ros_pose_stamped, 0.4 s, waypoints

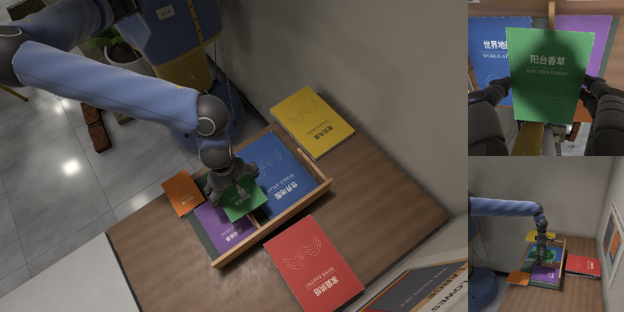R 863 -213 142, 1 7 -100, -4 -100 -7, 123, tips 0 -73 177, 15 73 179, -15 72 178. Base. Camera 1161 -303 992, -41 16 -90, 55 83 -10
pose: {position: {x: 0.8635, y: -0.2126, z: 0.1416}, orientation: {x: -0.999, y: 0.019, z: -0.005, w: 0.033}}
gripper: {position: 0.1231}
thumb: {thumb_x: 0.0000, thumb_y: -0.0732, thumb_z: 0.1770}
index: {index_x: 0.0152, index_y: 0.0725, index_z: 0.1788}
middle: {middle_x: -0.0152, middle_y: 0.0722, middle_z: 0.1783}
base: {forward: 0.0000, left: 0.0000, turn_left: 0.000}

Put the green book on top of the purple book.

pose: {position: {x: 0.8935, y: -0.3109, z: 0.1287}, orientation: {x: -1.000, y: 0.001, z: -0.005, w: 0.028}}
gripper: {position: 0.1082}
thumb: {thumb_x: 0.0000, thumb_y: -0.0466, thumb_z: 0.1779}
index: {index_x: 0.0152, index_y: 0.0530, index_z: 0.1804}
middle: {middle_x: -0.0152, middle_y: 0.0510, middle_z: 0.1797}
